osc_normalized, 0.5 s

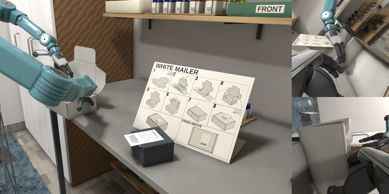R 510 -82 858, 61 30 -73, -23 95 20, 32, tips 18 27 124, 21 74 125, 4 73 125. L 471 99 935, 14 -6 -99, -13 99 -8, 60, tips 16 -9 124, 21 -84 125, 4 -84 125. Base. Camera 27 -1091 1269, 60 73 -33, 77 -63 2

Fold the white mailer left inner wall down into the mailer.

[-0.138, 0.024, 0.289, -0.184, 0.411, -0.113, 0.37, -0.011, -0.002, 0.000, 0.000, -0.034, 0.000, 0.000, -0.016, -0.001, -0.108, 0.592, 0.174, -0.289, 0.042, 0.056, -0.26, 0.000, 0.000, 0.000, 0.000, 0.000, 0.000, 0.000, 0.000, 0.000, 0.000, 0.000, 0.000]
